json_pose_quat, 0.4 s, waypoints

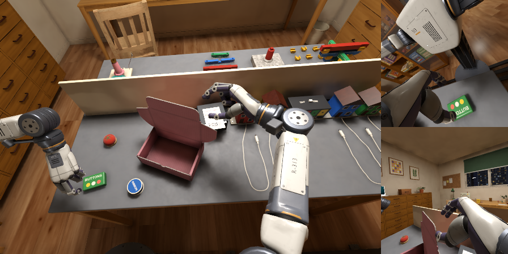R 672 -265 293, -12 85 -52, 70 44 56, 42, tips 15 18 124, 24 75 126, 6 75 125, -10 40 66, -22 39 60. L 384 129 115, 1 1 -100, 80 60 1, 72, tips 15 -3 124, 24 -90 126, 6 -90 125, -10 -40 66, -21 -39 59. Base. Camera 335 -335 696, 51 21 -83, 30 -95 -5
{"right": {"position": [0.672, -0.265, 0.293], "rotation": [0.236, -0.308, -0.815, -0.431], "gripper": 0.042, "thumb": [0.015, 0.018, 0.124], "index": [0.024, 0.075, 0.126], "middle": [0.006, 0.075, 0.125], "ring": [-0.010, 0.040, 0.066], "little": [-0.022, 0.039, 0.060]}, "left": {"position": [0.384, 0.129, 0.115], "rotation": [0.003, 0.448, 0.894, 0.006], "gripper": 0.072, "thumb": [0.015, -0.003, 0.124], "index": [0.024, -0.090, 0.126], "middle": [0.006, -0.090, 0.125], "ring": [-0.010, -0.040, 0.066], "little": [-0.021, -0.039, 0.059]}, "base": [0.000, 0.000, 0.000]}

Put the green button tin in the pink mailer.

{"right": {"index": [0.024, 0.076, 0.126], "ring": [-0.010, 0.040, 0.065]}, "left": {"position": [0.409, 0.126, 0.091], "rotation": [-0.001, 0.463, 0.886, 0.002]}}
